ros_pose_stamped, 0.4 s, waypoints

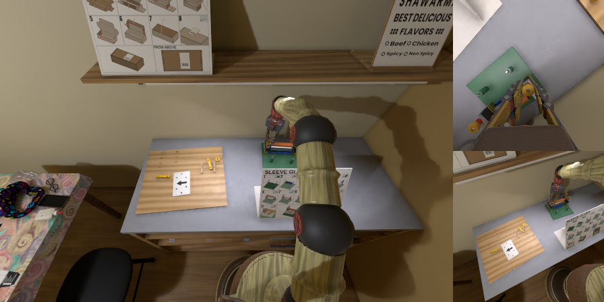R 786 102 142, 0 0 -100, 45 89 0, 27. Base. Camera 54 209 932, 60 14 -79, 22 -98 0
pose: {position: {x: 0.7863, y: 0.1016, z: 0.1421}, orientation: {x: 0.231, y: 0.973, z: 0.001, w: 0.001}}
gripper: {position: 0.0275}
base: {forward: 0.0000, left: 0.0000, turn_left: 0.000}

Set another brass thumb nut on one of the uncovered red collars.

pose: {position: {x: 0.7849, y: 0.1020, z: 0.1387}, orientation: {x: 0.641, y: 0.768, z: 0.003, w: 0.001}}
gripper: {position: 0.0003}
base: {forward: 0.0002, left: 0.0001, turn_left: 0.000}
